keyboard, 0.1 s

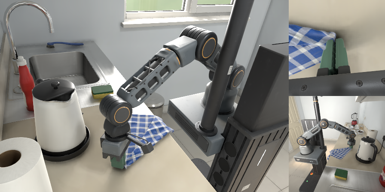R -43 536 449, 6 99 -13, -29 -10 -95, 3. Camera 557, 4 54 84, 100 -7 0

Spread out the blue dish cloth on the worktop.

> z25
